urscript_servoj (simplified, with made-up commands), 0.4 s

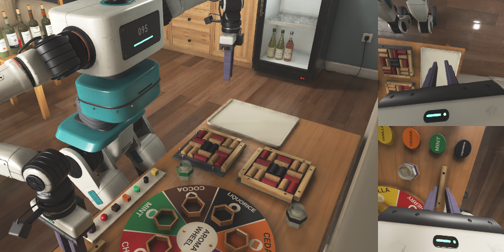R joints 118 111 -126 118 -103 86 -73, 269 -502 36, 0 0 -100, -99 11 0, 26. L joints 114 72 -105 134 -79 91 -111, 320 279 168, 0 0 -100, -14 99 0, 23. Torso joints 292. Base. Camera 688 -773 668, -38 75 -55, 89 45 -1
right: servoj([2.0551, 1.9337, -2.2037, 2.0540, -1.8025, 1.4957, -1.2798])
right: rq_move(204)
left: servoj([1.9886, 1.2633, -1.8277, 2.3331, -1.3826, 1.5865, -1.9445])
left: rq_move(208)
set_torso([0.292])
set_base([0.000, 0.000, 0.0000])

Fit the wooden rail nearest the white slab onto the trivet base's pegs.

right: servoj([1.9892, 1.9175, -2.1967, 2.0457, -1.8026, 1.4308, -1.2744])
left: servoj([1.9900, 1.2664, -1.8271, 2.3317, -1.3816, 1.5888, -1.9489])
set_base([0.000, 0.000, -0.0003])
